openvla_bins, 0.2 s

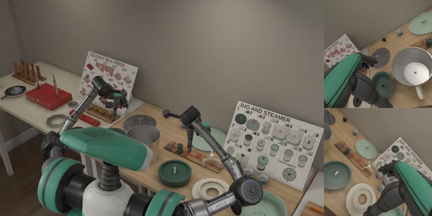R 134 138 1509, 2 84 54, 42 -50 76, 96, tips 15 -12 123, 21 106 124, 4 106 125, -13 107 122, -28 104 102. L -198 18 1725, 2 84 54, -42 50 -76, 96, tips 15 12 123, 21 -106 124, 4 -106 125, -13 -107 122, -28 -104 102. Base. Camera 1234, -2 -84 -54

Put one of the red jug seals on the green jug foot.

128 128 128 128 128 128 255 128 128 128 128 128 128 128 128 128 128 128 128 128 128 128 128 128 128 128 128 128 255 128 128 128 128 128 128 128 128 128 128 128 128 128 128 128 129 128 128
